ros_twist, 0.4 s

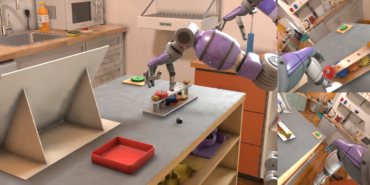R 353 38 215, 0 0 -100, 100 0 0, 96, tips 15 -12 123, 21 106 124, 4 106 125, -13 107 122. L 542 476 101, 0 0 -100, -96 27 0, 70, tips 15 -5 125, 24 -89 125, 6 -90 125, -10 -40 66. Base. Camera 188 1698 489, 32 -90 -31, -94 -34 -1

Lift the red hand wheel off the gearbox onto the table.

right_twist: {linear: {x: 0.000, y: 0.000, z: 0.000}, angular: {x: 0.00, y: 0.00, z: 0.00}}
right_gripper: {position: 0.096}
right_thumb: {thumb_x: 0.000, thumb_y: 0.000, thumb_z: 0.000}
right_index: {index_x: 0.000, index_y: 0.000, index_z: 0.000}
right_middle: {middle_x: 0.000, middle_y: 0.000, middle_z: 0.000}
right_ring: {ring_x: 0.000, ring_y: 0.000, ring_z: 0.000}
left_twist: {linear: {x: 0.000, y: 0.001, z: -0.048}, angular: {x: 0.00, y: -0.01, z: 0.00}}
left_gripper: {position: 0.057}
left_thumb: {thumb_x: 0.000, thumb_y: -0.013, thumb_z: 0.000}
left_index: {index_x: 0.000, index_y: 0.018, index_z: 0.000}
left_middle: {middle_x: 0.000, middle_y: 0.019, middle_z: -0.001}
left_ring: {ring_x: 0.000, ring_y: 0.000, ring_z: 0.000}
cmd_vel: {linear: {x: 0.000, y: 0.000}, angular: {z: 0.000}}
